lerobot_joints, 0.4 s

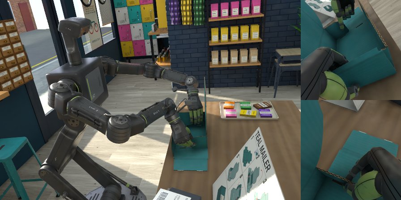R joints 70 22 -86 86 38 -91 162, 587 -99 855, 48 32 -82, 13 -95 -30, 0, tips 16 36 123, 18 47 121, 6 45 62, -11 43 56, -22 41 51. L joints 70 33 -81 61 118 -58 -68, 569 131 851, 0 -14 -99, -17 98 -13, 18, tips 15 -33 123, 21 -65 125, 4 -68 125, -12 -77 121, -27 -84 109. Torso joints 413. Base. Camera 662 -1068 1523, -24 89 -40, 97 21 -12
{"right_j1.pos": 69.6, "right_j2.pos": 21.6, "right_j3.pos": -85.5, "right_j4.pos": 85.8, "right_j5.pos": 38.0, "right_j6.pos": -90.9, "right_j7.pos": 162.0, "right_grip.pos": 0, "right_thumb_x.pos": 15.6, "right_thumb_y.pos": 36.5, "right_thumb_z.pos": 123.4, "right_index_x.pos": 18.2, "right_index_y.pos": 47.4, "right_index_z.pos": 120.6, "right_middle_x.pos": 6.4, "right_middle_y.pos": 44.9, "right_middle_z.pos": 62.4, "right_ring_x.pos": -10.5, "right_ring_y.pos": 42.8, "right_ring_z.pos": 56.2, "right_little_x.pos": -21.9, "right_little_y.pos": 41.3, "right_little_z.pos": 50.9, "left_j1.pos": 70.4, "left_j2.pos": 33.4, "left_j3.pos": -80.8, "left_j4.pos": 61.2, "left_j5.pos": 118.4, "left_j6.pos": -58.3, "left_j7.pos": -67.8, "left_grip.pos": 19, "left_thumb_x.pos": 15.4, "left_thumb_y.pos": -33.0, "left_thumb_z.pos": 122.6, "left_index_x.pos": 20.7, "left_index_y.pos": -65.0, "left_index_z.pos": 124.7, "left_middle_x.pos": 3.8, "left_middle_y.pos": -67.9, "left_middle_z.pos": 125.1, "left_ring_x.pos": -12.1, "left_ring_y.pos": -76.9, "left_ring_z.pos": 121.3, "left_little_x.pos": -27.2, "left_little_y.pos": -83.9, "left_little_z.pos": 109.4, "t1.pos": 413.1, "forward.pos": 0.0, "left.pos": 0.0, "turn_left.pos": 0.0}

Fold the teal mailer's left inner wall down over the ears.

{"right_j1.pos": 68.9, "right_j2.pos": 21.1, "right_j3.pos": -86.1, "right_j4.pos": 84.5, "right_j5.pos": 38.1, "right_j6.pos": -90.1, "right_j7.pos": 161.6, "right_grip.pos": 0, "right_thumb_x.pos": 19.5, "right_thumb_y.pos": 67.6, "right_thumb_z.pos": 108.2, "right_index_x.pos": 21.1, "right_index_y.pos": 29.1, "right_index_z.pos": 110.5, "right_middle_x.pos": 6.3, "right_middle_y.pos": 44.9, "right_middle_z.pos": 63.2, "right_ring_x.pos": -10.7, "right_ring_y.pos": 43.1, "right_ring_z.pos": 56.1, "right_little_x.pos": -21.5, "right_little_y.pos": 41.3, "right_little_z.pos": 50.8, "left_j1.pos": 71.6, "left_j2.pos": 32.6, "left_j3.pos": -82.1, "left_j4.pos": 60.9, "left_j5.pos": 116.5, "left_j6.pos": -58.7, "left_j7.pos": -65.9, "left_grip.pos": 1, "left_thumb_x.pos": 17.4, "left_thumb_y.pos": -50.2, "left_thumb_z.pos": 116.6, "left_index_x.pos": 20.2, "left_index_y.pos": -54.1, "left_index_z.pos": 121.6, "left_middle_x.pos": 3.8, "left_middle_y.pos": -61.3, "left_middle_z.pos": 123.0, "left_ring_x.pos": -12.1, "left_ring_y.pos": -72.8, "left_ring_z.pos": 121.2, "left_little_x.pos": -27.1, "left_little_y.pos": -83.2, "left_little_z.pos": 109.5, "t1.pos": 412.7, "forward.pos": 0.0, "left.pos": 0.1, "turn_left.pos": 0.0}
